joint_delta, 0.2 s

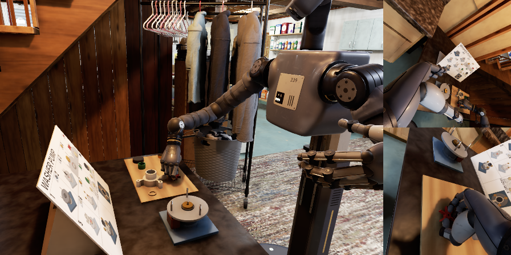R joints 25 44 -43 99 70 -58 -36, 476 -168 783, 0 0 -100, 40 92 0, 6, tips 18 31 106, 18 61 108, 7 43 70, -10 40 62, -21 40 56. L joints -11 40 63 116 -72 94 -112, 353 407 1144, 22 -97 -11, -88 -25 41, 96, tips 15 12 123, 21 -106 124, 4 -106 125, -13 -107 122, -28 -104 102. Torso joints 711. Base. Camera 696 717 1281, -29 -91 -29, -95 30 3

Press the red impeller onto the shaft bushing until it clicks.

R523500504541484468561494t501508497i501491496m500500497r500500497l500500499 L500500500499500500499500t500500500 B500500500
